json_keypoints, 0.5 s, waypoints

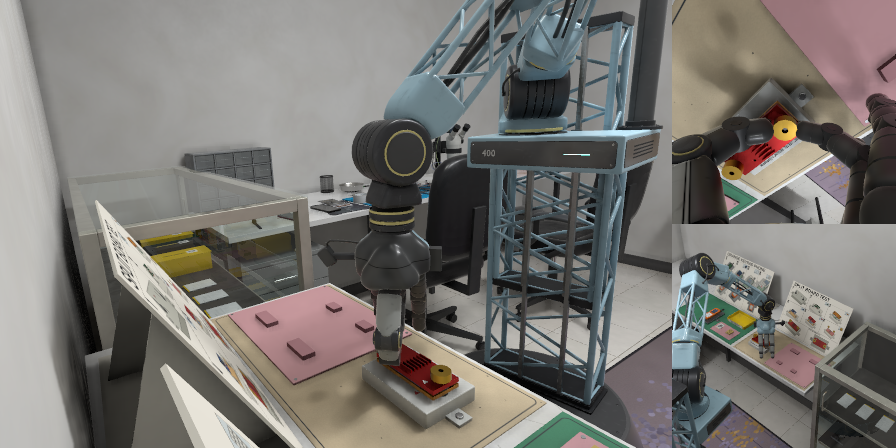R 767 126 39, 1 0 -100, -83 -56 -1, 21, tips 0 -23 158, 30 98 175, 0 22 161, -30 94 176. Camera 1173 480 357, -64 -73 -24, -74 67 -6
{"arm": {"points": [765.3, 126.1, 158.6, 784.2, 137.8, 38.8, 749.9, 114.6, 38.3], "thumb": [0.0, -23.0, 157.5], "index": [30.3, 98.4, 175.2], "middle": [0.0, 21.7, 160.7], "ring": [-30.3, 94.2, 176.3]}}

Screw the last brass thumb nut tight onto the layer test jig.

{"arm": {"points": [766.7, 120.2, 161.2, 772.0, 146.6, 41.3, 763.4, 93.8, 41.2], "thumb": [0.0, -30.2, 158.0], "index": [30.3, 113.4, 166.2], "middle": [0.0, 26.5, 159.7], "ring": [-30.3, 111.3, 167.3]}}
